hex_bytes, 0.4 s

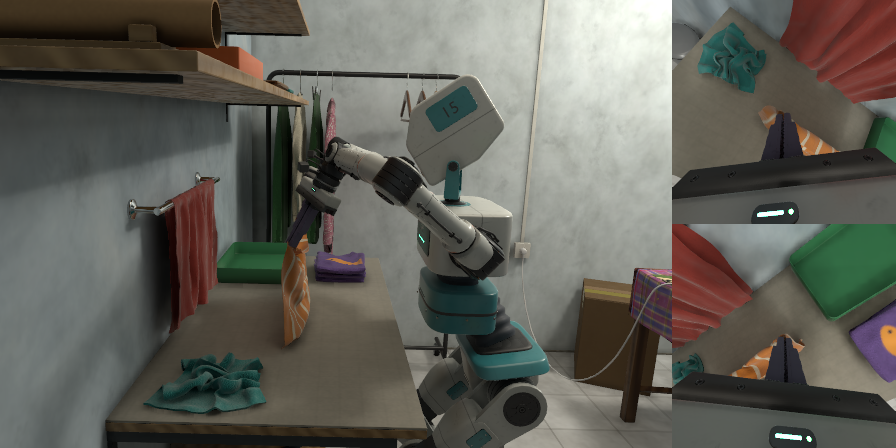R -105 338 1735, -46 89 0, 60 31 74, 2. L -107 336 1374, -46 89 0, -59 -31 75, 2. Base. Camera 1349, 1 20 98, 100 -3 0

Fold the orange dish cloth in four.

8AB760A5F83584A7F8F578B989DA577C38437F9FFF800800800
